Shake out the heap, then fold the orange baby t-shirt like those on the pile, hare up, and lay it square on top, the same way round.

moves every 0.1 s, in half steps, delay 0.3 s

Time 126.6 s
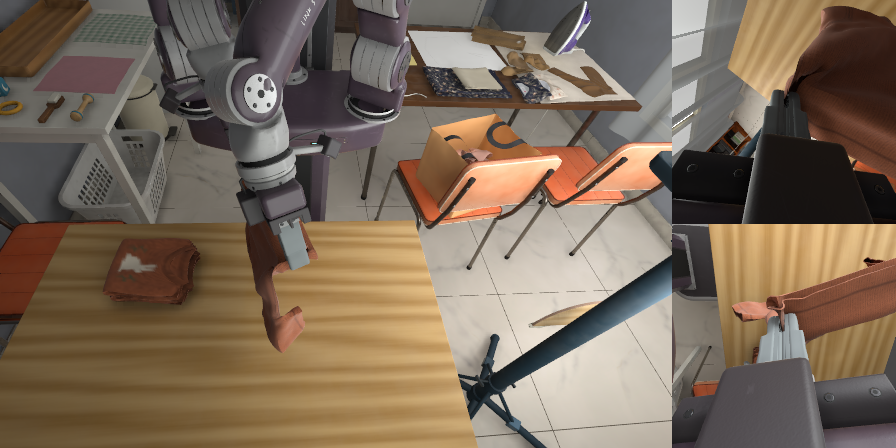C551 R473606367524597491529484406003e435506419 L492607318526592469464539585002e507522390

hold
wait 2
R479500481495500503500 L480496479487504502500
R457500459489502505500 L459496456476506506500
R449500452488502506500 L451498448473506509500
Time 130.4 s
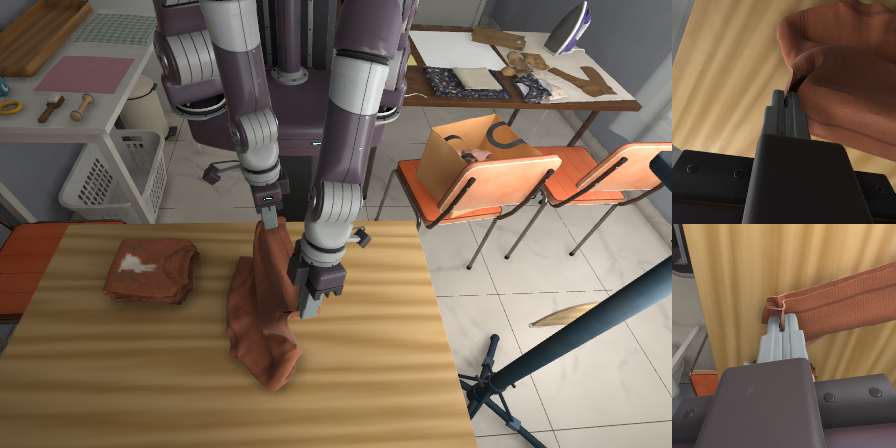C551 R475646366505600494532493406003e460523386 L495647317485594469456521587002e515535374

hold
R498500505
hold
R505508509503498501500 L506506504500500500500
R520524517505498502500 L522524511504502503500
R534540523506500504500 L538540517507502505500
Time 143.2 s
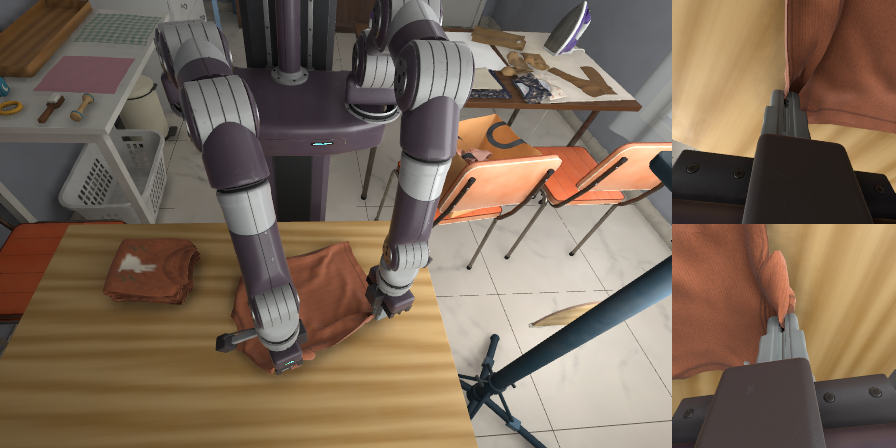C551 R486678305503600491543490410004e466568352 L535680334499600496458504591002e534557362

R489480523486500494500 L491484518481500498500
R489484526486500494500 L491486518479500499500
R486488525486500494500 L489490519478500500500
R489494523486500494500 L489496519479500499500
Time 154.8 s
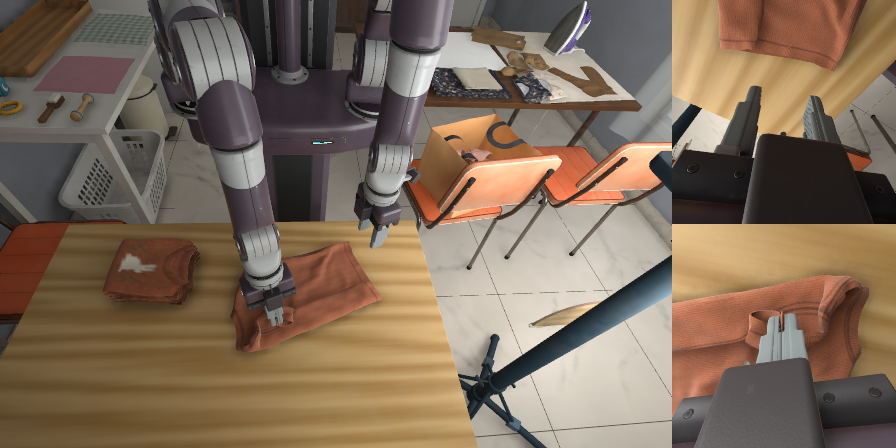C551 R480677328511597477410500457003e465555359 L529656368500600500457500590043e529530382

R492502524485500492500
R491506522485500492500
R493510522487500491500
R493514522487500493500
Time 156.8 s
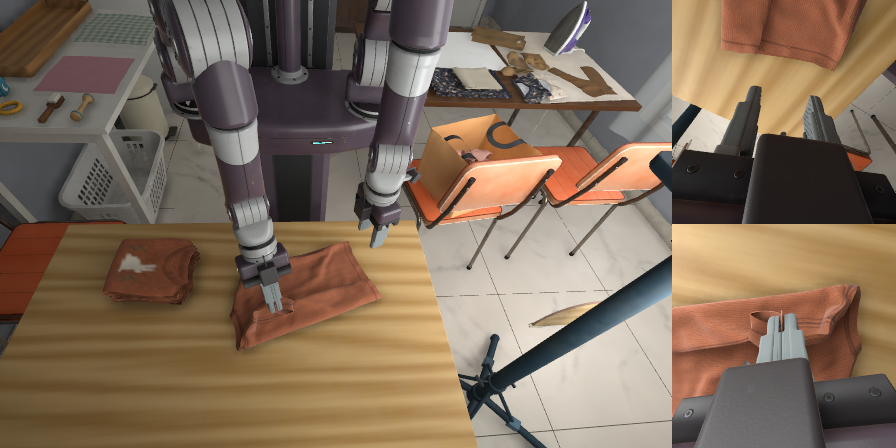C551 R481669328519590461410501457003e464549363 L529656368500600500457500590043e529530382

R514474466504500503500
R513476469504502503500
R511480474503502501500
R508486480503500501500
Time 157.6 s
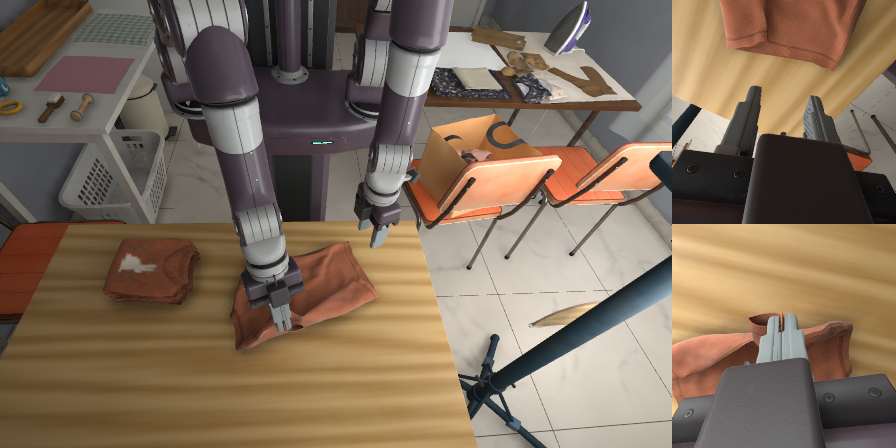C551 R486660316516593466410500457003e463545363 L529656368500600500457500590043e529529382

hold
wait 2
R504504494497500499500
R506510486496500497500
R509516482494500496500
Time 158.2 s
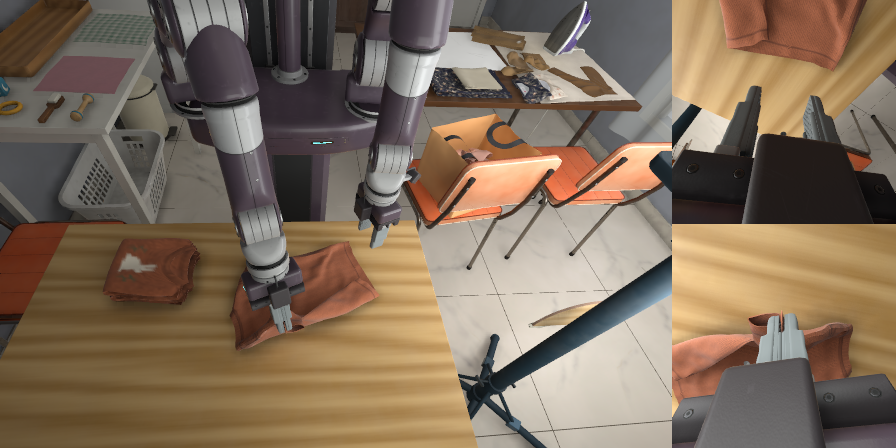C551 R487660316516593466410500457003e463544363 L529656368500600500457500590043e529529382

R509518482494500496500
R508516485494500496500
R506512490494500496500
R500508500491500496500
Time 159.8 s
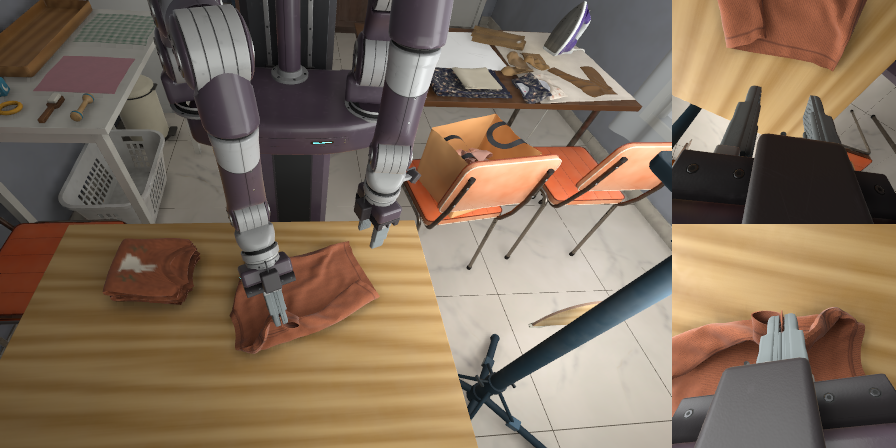C551 R483670323527580446410501457003e465555362 L529656368500600500457500590043e529530382

R498500505
hold
hold
R502492495499490507500
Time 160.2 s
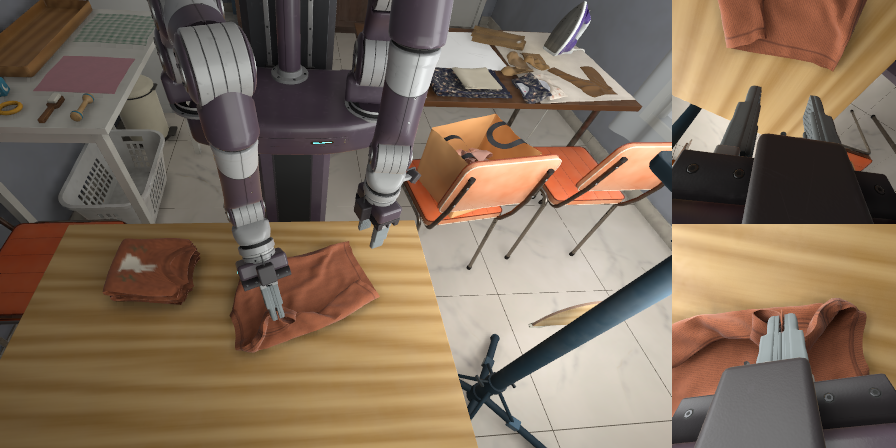C551 R482672326528577443410501457003e465559361 L529656368500600500457500590043e529530382

R505486488498480514500
R508484485499474516500
R506484486498474514500
R506484486498474514500
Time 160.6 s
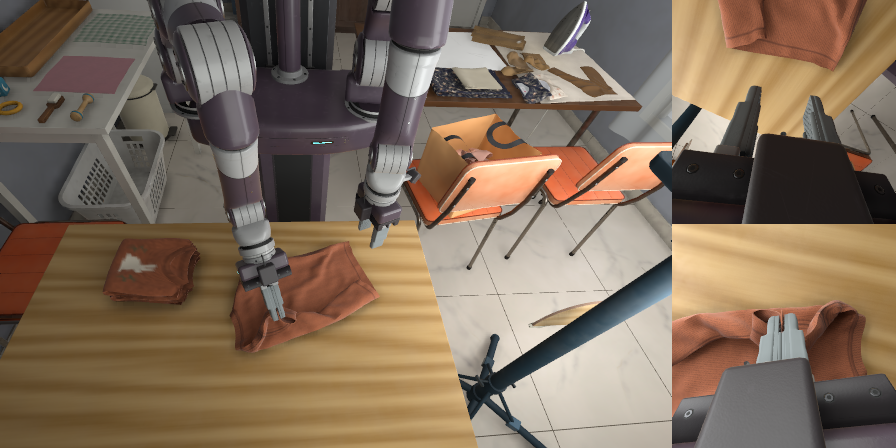C551 R483671325528578444413496450003e464557362 L529656368500600500457500590043e529530382

R506484486498474514500
R505486488498474514500
R504488489497474513500
R504490489496472511500
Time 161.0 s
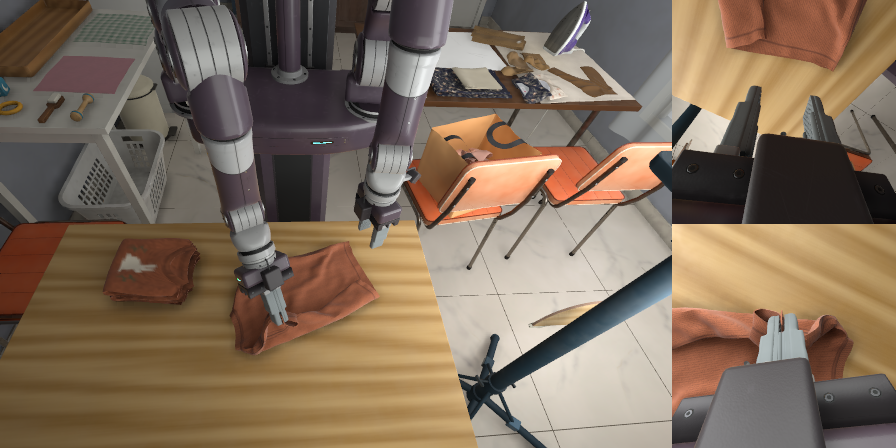C551 R484668321530581449426486435003e462553361 L529656368500600500457500590043e529530382

R504490491496472511500
R504492494495472512500
R504494494495472512500
R502494495494472510500
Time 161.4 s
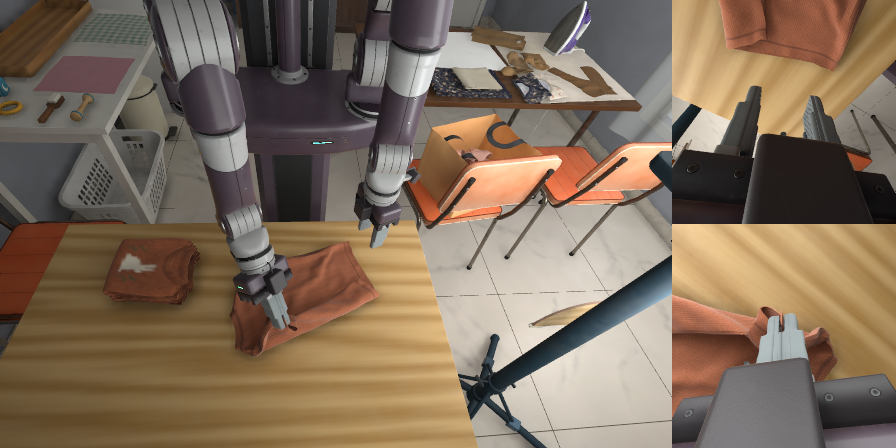C551 R485666319532582454442479422003e460551361 L529656368500600500457500590043e529530382

R502494495494472510500
R502494495496472509500
R502494495495470507500
R502494495493470508500
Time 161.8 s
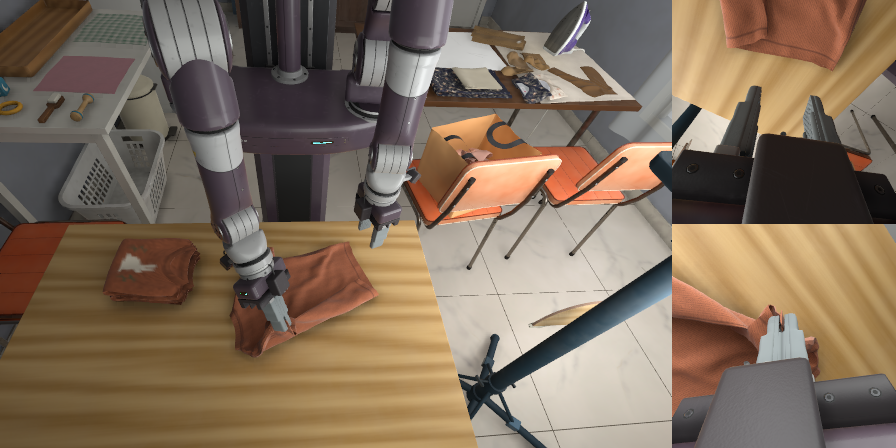C551 R486665317535584458464470412003e458550360 L529656368500600500457500590043e529529382

R503496496493470508500
R501496497492472506500
R500496500492472506500
R502496499491470505500
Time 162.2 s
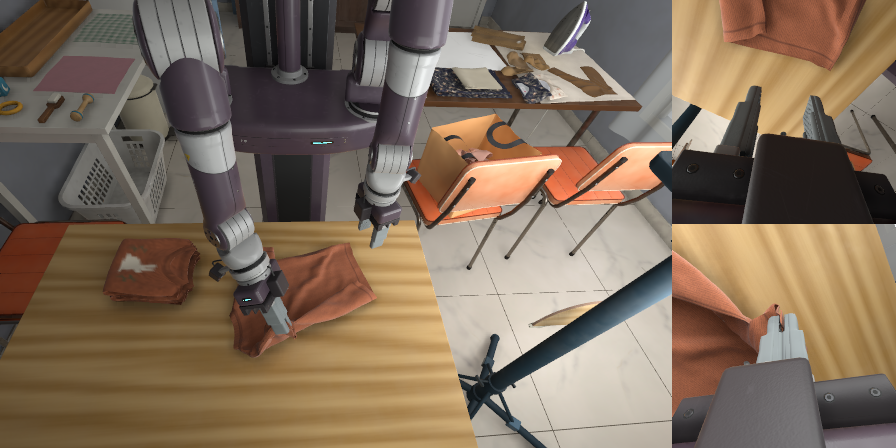C551 R486664316538584461483465408003e456550359 L529656368500600500457500590043e529529382

R502498499491472505500
R500498500495482503500
hold
hold
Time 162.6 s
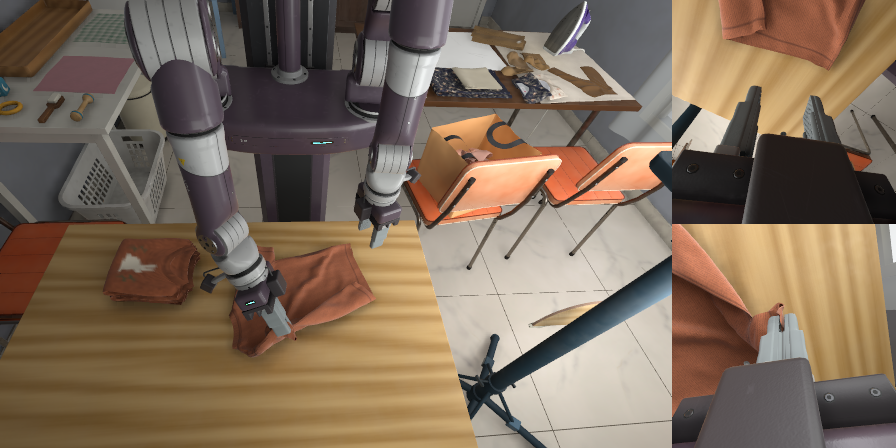C551 R486663315543583465505459409003e454550357 L529656368500600500457500590043e529529382

hold
R501500511496502497500
R501500520492504497500
R500502522489504496500
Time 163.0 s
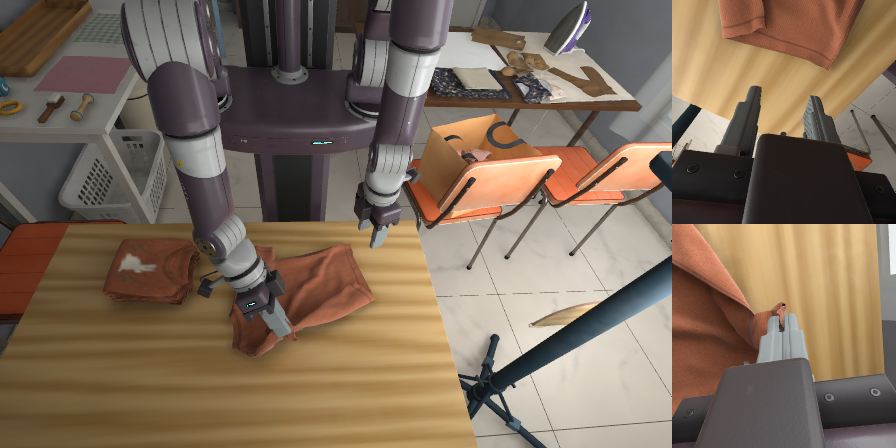C551 R486663315543583465507459409003e454550357 L529656368500600500457500590043e529529382

R498506523489504496500
R497508524491504496500
R496510527491506496500
R494512528491506496500
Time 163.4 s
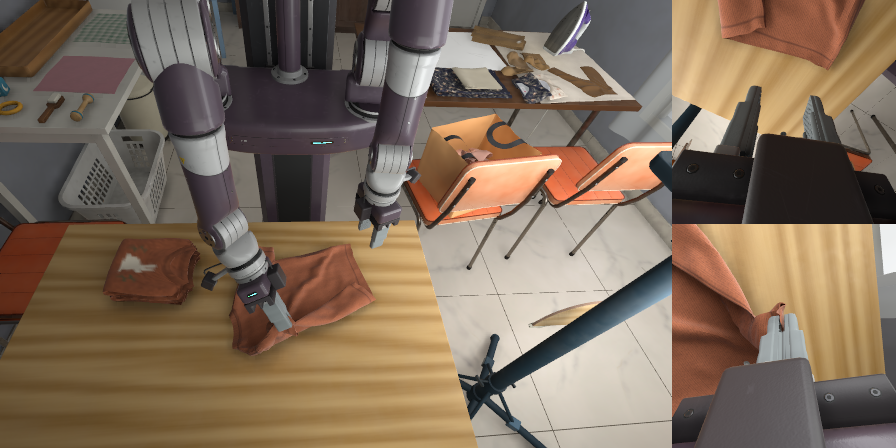C551 R487665320545579458503452412003e455552359 L529656368500600500457500590043e529529382

R491514531489504496500
R489518532488504495500
R489520532490504494500
R489522530491504496500
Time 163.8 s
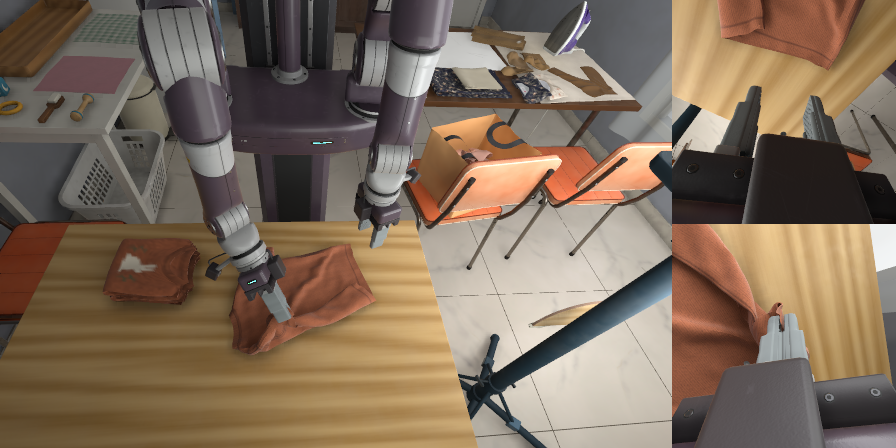C551 R486667325545576453499448415003e456556360 L529656368500600500457500590043e529530382

R490522530491504496500
R493520526491504496500
R493518522492504497500
R493520522492502497500
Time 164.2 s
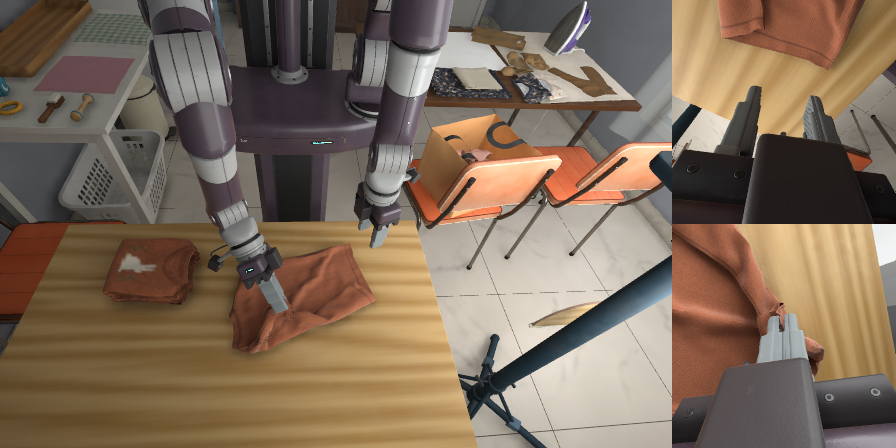C551 R484673332547570446493441419003e457563360 L529656368500600500457500590043e529530382

R492520520492502497500
R493518517492502497500
R494516514493502499500
R498510510
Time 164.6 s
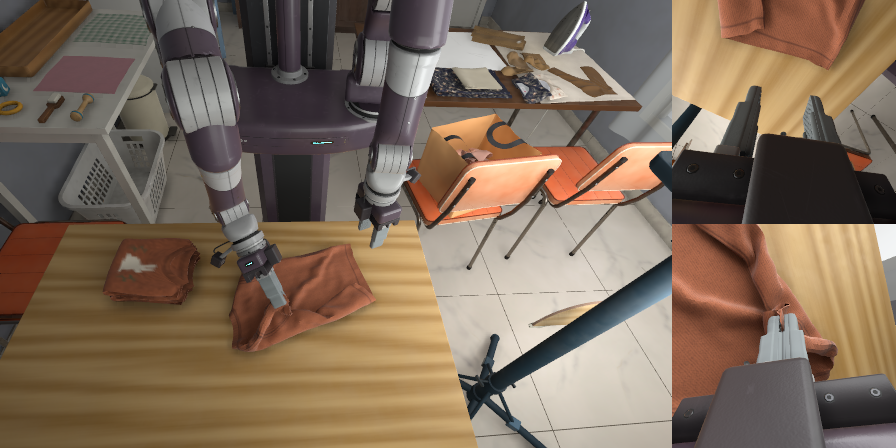C551 R482677336547566441491437423003e459571360 L529656368500600500457500590043e529530382

hold
hold
R498498501499500498500
hold
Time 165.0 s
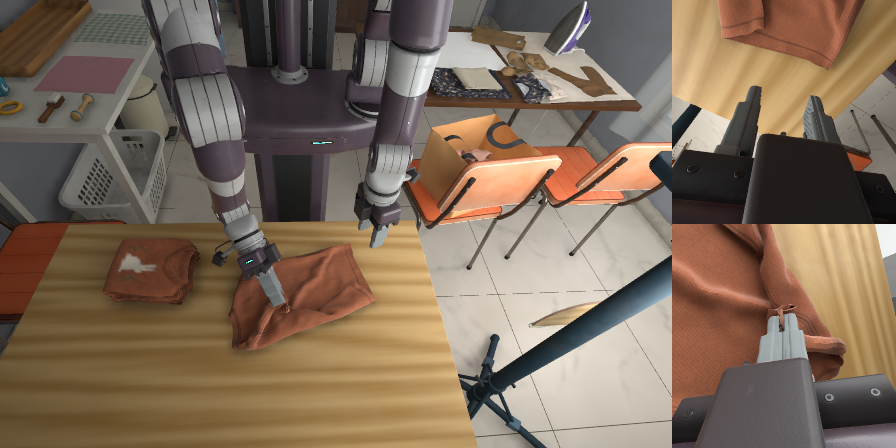C551 R482680337547564439490436424003e460575360 L529656368500600500457500590043e529530382

hold
hold
hold
hold
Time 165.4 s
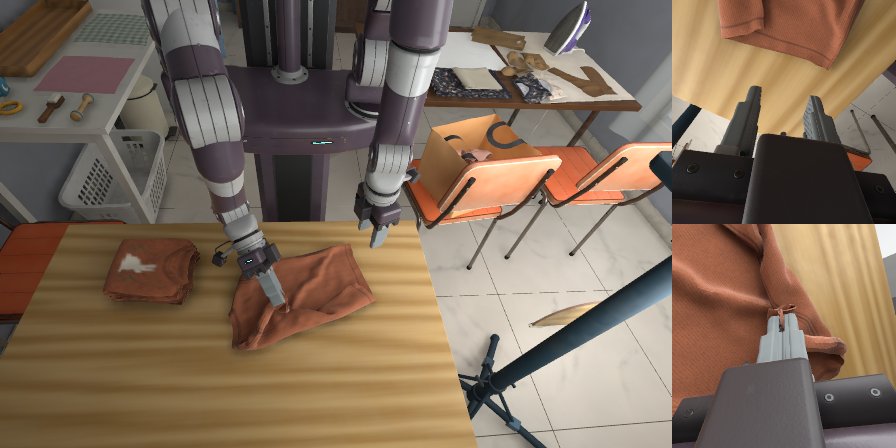C551 R482679337547564439490436424003e459575360 L529656368500600500457500590043e529530382

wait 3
R502498495498502501500
R504498487499502503500
R505498484499500503500
R505496484497500504500
R505496484
R505498484499500503500
R505498484499500503500
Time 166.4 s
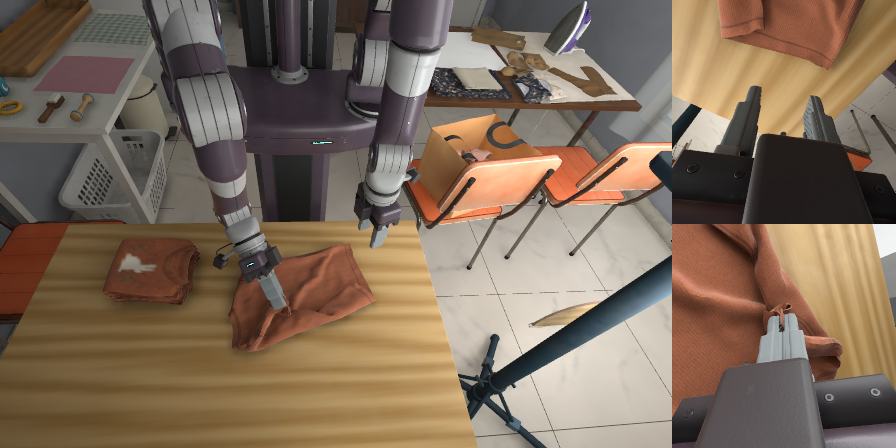C551 R483679334546564439490435425003e460575360 L529656368500600500457500590043e529530382

R504498487497500504500
R503498492
hold
hold
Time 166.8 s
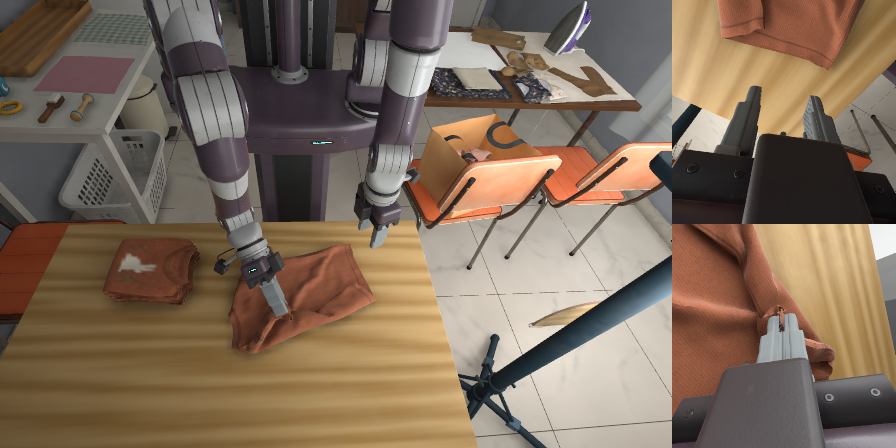C551 R484679330545565438492434425003e461574360 L529656368500600500457500590043e529530382

hold
R495500512
R492502520
R492500520499500503500
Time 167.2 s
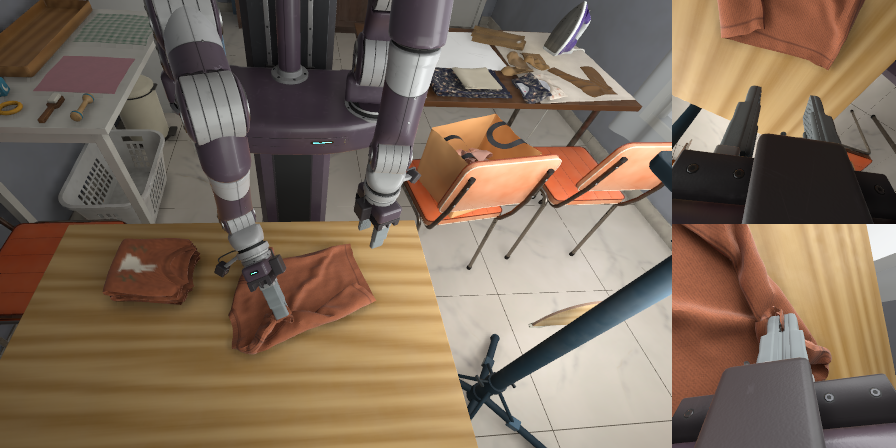C551 R484679330544565438492434426003e461574360 L529656368500600500457500590043e529530382

R494500514499500503510
R496498506499500503505
R499496503499500503505
R500494500500500504500
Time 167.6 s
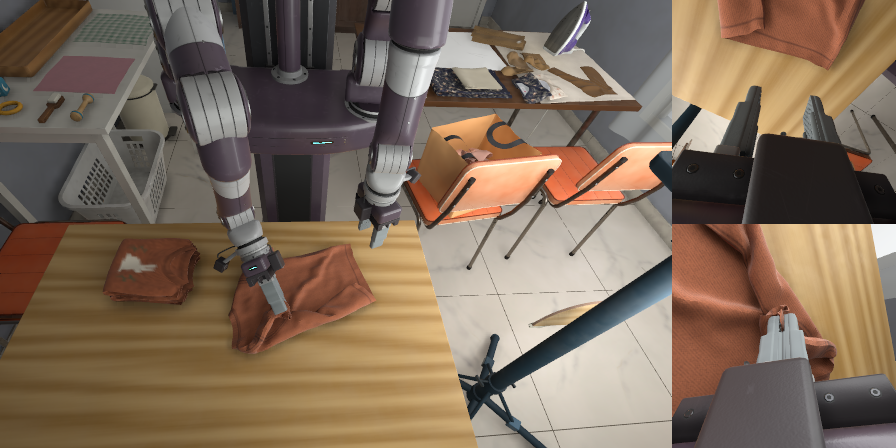C551 R483680333543565438493433426013e462574361 L529656368500600500457500590043e529530382

R500494500500500504508
R500492500502500504500
R500490500503500505500
R497486504503500510500
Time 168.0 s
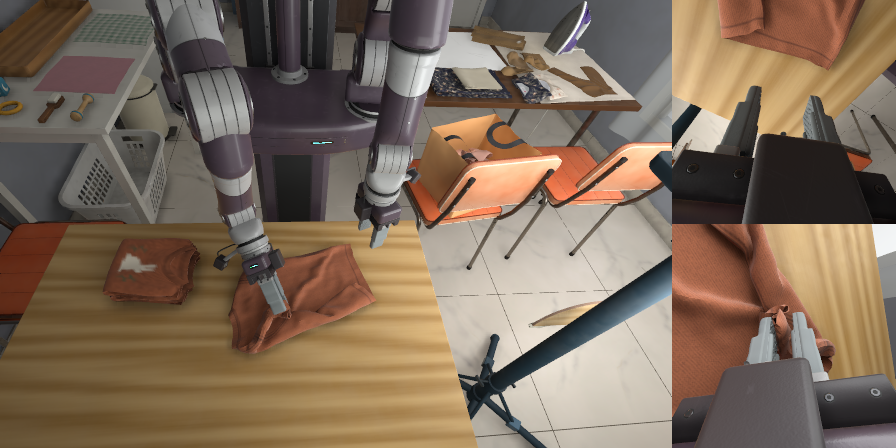C551 R483679333542566438495433426026e463573361 L529656368500600500457500590043e529530382

R493480513504498512503
R489474522505498515500
R483472529506498517500
R482472531509496518500 L499498503
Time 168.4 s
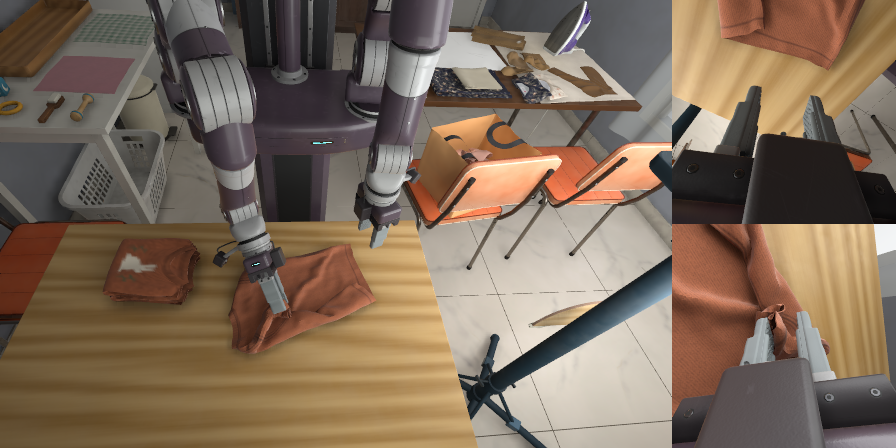C551 R482676334538570440499435424029e464567363 L529656368500600500457500590043e529530382

R482476531511496517503
R481482530514496513500 L497500504
R481486530515496512500 L496502505
R482488531515496512500 L490506507e496508500
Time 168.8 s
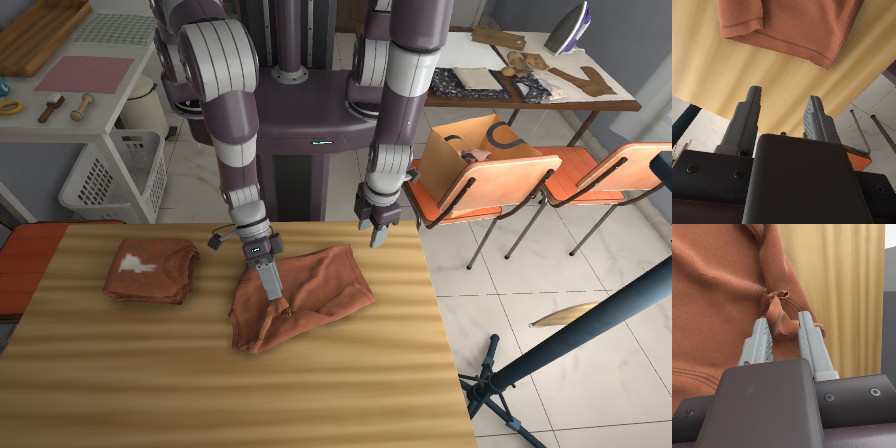C551 R478670341529579446510441420032e465557367 L529656368500600500457500590043e529530382

R482488531518496513504 L487508509e492510502
R481488534518496513500 L486510512e489510501
R481488534518494513500 L484512513e488512499
R481490534521494514500e496482506 L482514514e487514505
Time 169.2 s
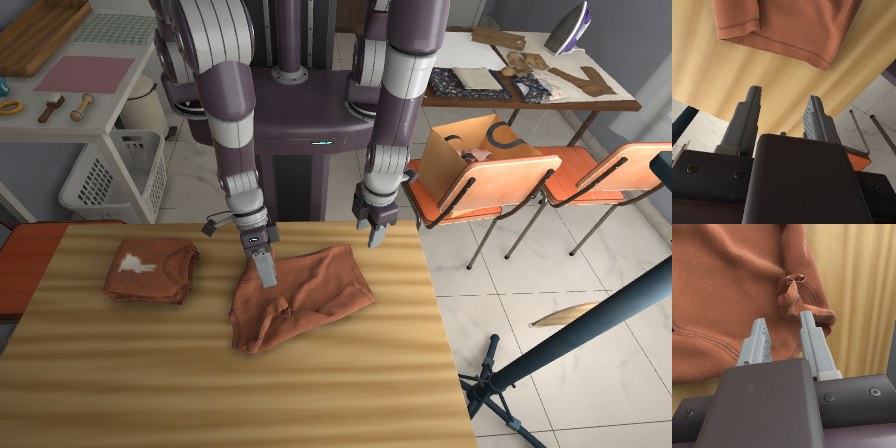C551 R475668347524586456517451414036e463549369 L527657370500600500457500590043e528531382

R480492535522494516504e500482500 L480514514e485516510
R480492535523492515500e504486498 L480514514e485514510
R479492538523492515500e500486496 L481514516e485516510
R479494538523492515500e503488496 L482512514e486514512
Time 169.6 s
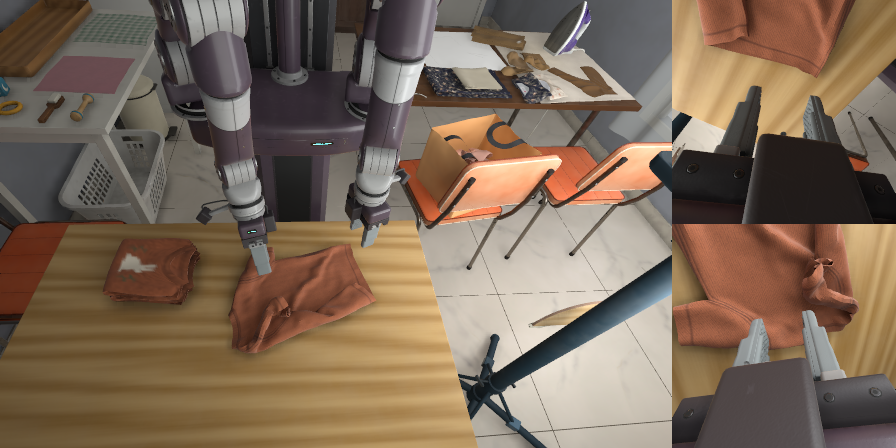C551 R471666354516594469525466409040e462543371 L524660372500600500457500590043e525534383

R478496540526492516504e503492496 L484512513e487514514
R476496541529490517500 L486510512
R479496538528490515500 L489506510
R486498525 L494502505
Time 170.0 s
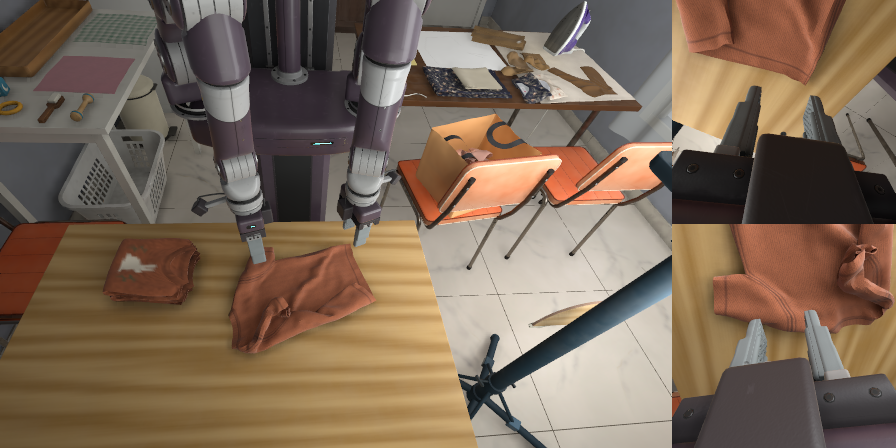C551 R466665363505599490534489407044e462539370 L520664375500600500457500590043e522537386

R494500510506498504500e491502513 Le498504501
hold
hold
hold
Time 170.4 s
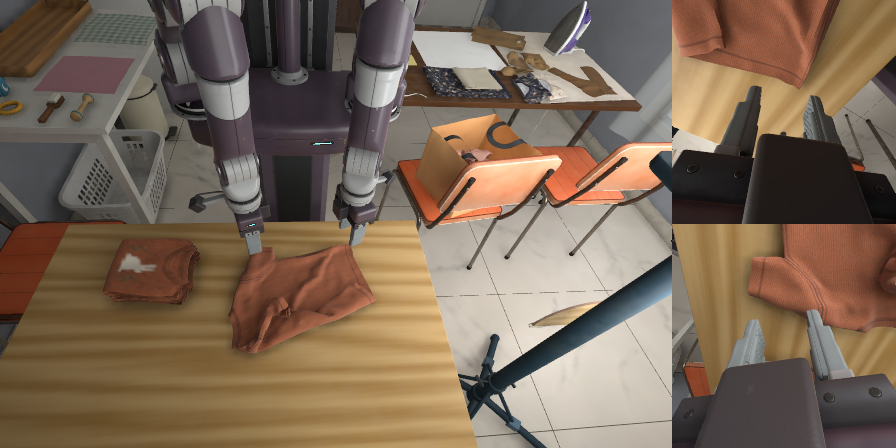C551 R464665367500600500538500408044e461538371 L519664376500600500457500590043e521538387

R509504482500496500495
R516510461498490501489e511512474
R522512446500488500500
R527514439500488500494e516518461 Le498498492
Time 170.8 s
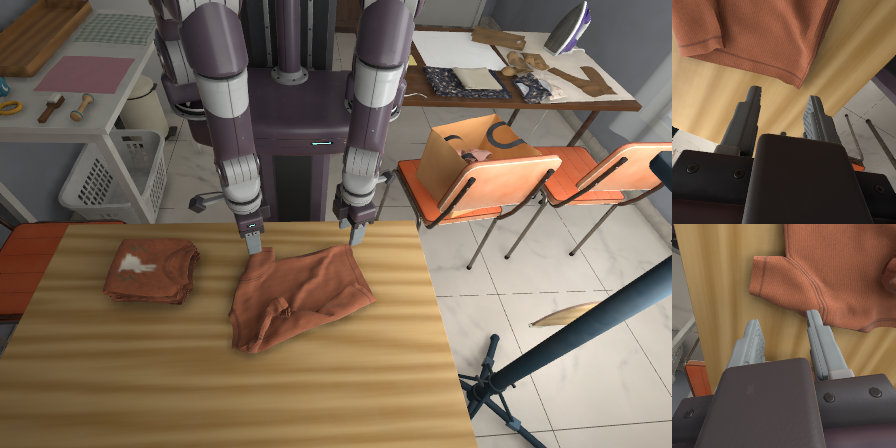C551 R465665364500600501540501408032e461538371 L519664376500600500457500590043e521538387

R530516435497488499500e515522463
R530518431497488499495
R531516428497488499500
R533516427500488500494
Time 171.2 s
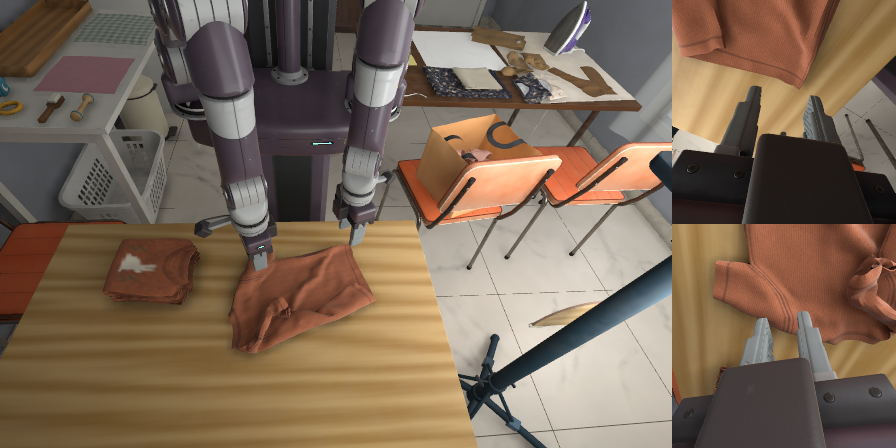C551 R470668351500600501548501412021e464542363 L519664375500600500457500590043e521538387

R531516428500488500500
R528516432497488499494
R526514437497488499500
R525512443499488498500
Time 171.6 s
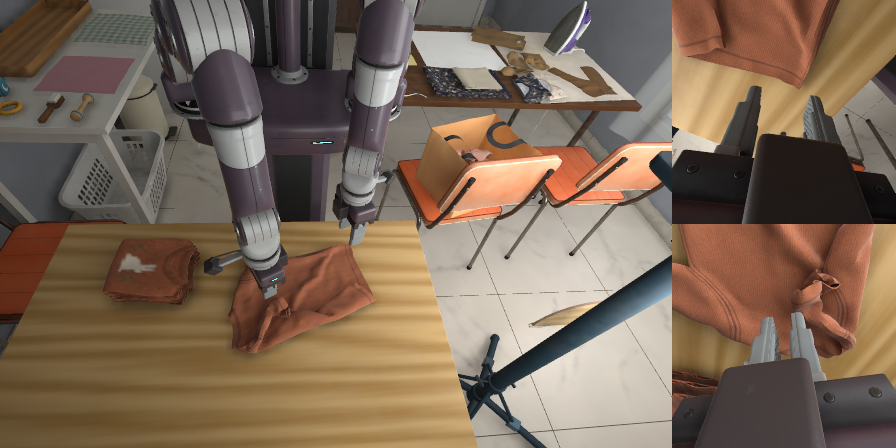C551 R476672337499600501555501417016e466550358 L519664376500600500457500590043e521538387

R519510454499488498500
R514506466497488499500
R509502482
R504500495498498501503
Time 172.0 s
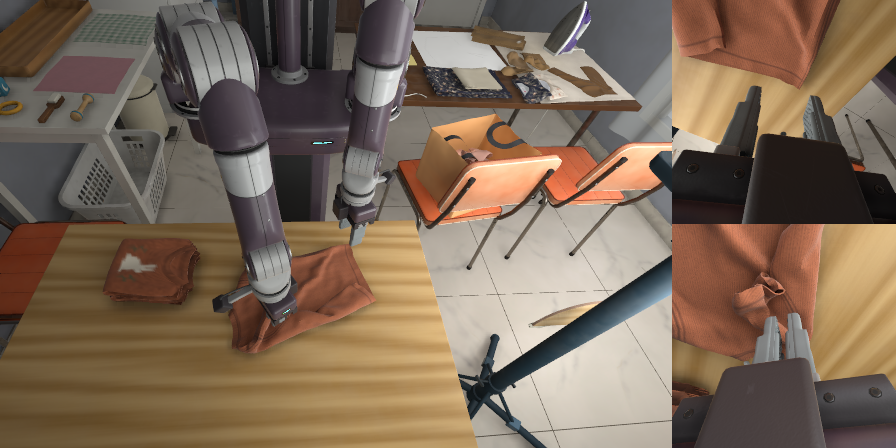C551 R481675324500600501562501422009e467557355 L519664376500600500457500590043e521538387

R500498500500500500503
R498498501499500498495
hold
hold
